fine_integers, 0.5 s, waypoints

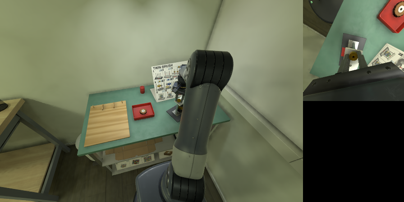R 493 -202 986, 0 0 -100, 65 76 0, 26. Base. Head -16 46. Camera 18 131 1543, 67 -19 -72, -28 -96 0
49266,-20250,98578,-10904,-29434,-5,2579,0,0,0,-2789,8025

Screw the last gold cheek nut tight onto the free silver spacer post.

49235,-20255,98371,-22138,-22254,-16,1554,-1,-4,0,-2818,8012
